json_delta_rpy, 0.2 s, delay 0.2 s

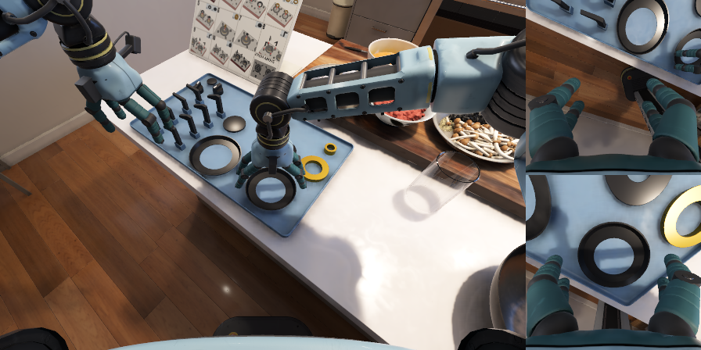R 441 -17 54, 0 0 -100, -1 -100 0, 112, tips 18 -74 127, 19 74 127, -19 74 127, -19 -74 127. L 465 238 200, 2 -2 -100, -28 -96 1, 88, tips 19 52 131, 19 -52 131, -19 -52 131, -19 52 131. Base. Head 0 55. Camera 126 1 521, 57 0 -82, 0 -100 0

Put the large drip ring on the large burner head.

{"right": {"position": {"x": -0.6, "y": -0.8, "z": -12.1}}}
